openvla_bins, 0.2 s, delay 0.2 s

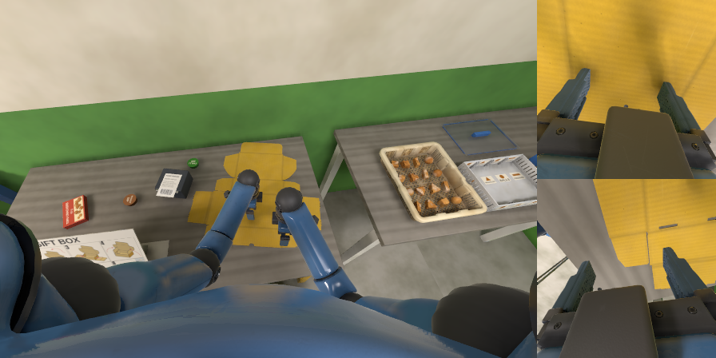R 58 187 796, 0 57 82, 7 -82 57, 94. L -71 121 945, 0 53 85, -7 85 -53, 94. Base. Camera 1668, 0 -53 -85

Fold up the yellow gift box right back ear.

144 144 139 128 128 128 255 129 128 128 128 128 128 255 128 128 128
